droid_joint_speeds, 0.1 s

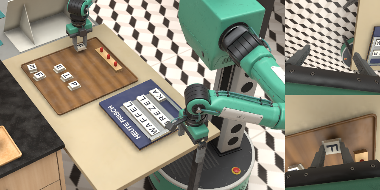R joints 67 62 -72 108 -101 90 127, 541 -349 40, 0 1 -100, -99 -13 0, 37. L joints 141 84 -123 107 100 -106 22, 453 529 252, -1 1 -100, 0 -100 -1, 110. Torso joints 582. Base. Camera 1032 1350 1421, -32 -65 -69, -91 40 4

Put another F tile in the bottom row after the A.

[0.23, -0.03, -0.03, 0.21, 0.15, 0.16, -0.39, 0.75, 0.00, 0.00, 0.00, 0.00, 0.00, 0.00, 0.00, 0.00, -0.002, 0.000, 0.000, 0.00]
